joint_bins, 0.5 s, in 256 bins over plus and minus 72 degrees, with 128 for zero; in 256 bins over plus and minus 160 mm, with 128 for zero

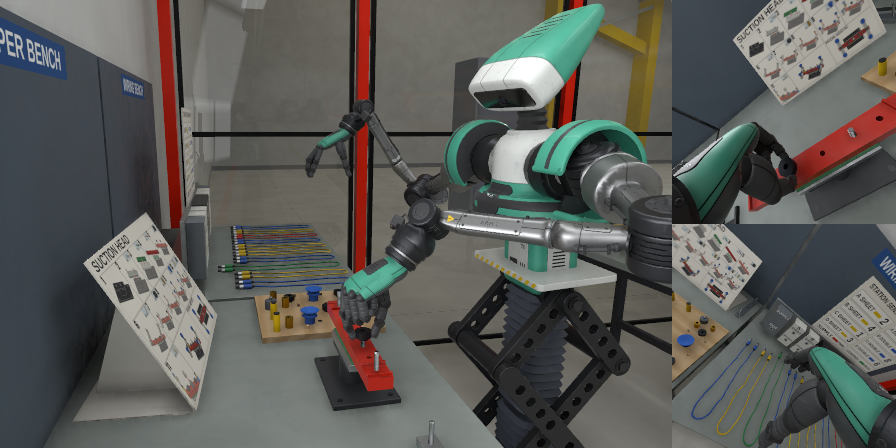R joints 13 58 40 114 67 -108 2, 376 -480 305, 0 0 -100, 100 0 0, 96, tips 15 -12 123, 21 106 124, 4 106 125, -13 107 122, -28 104 102. L joints 63 71 -69 125 46 -67 60, 467 233 109, 1 0 -100, -100 -1 -1, 13, tips 15 -27 124, 16 -64 126, 6 -45 63, -10 -42 56, -22 -41 51. Torso joints 311. Base. Camera 687 1006 463, -21 -96 -20, -98 22 1

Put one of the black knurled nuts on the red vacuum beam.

128 128 128 128 128 128 128 255 128 128 128 128 128 128 128 128 128 128 128 128 128 128 128 127 128 127 127 126 129 129 0 128 128 128 128 128 128 128 128 128 128 128 128 128 128 128 128 128 128 128
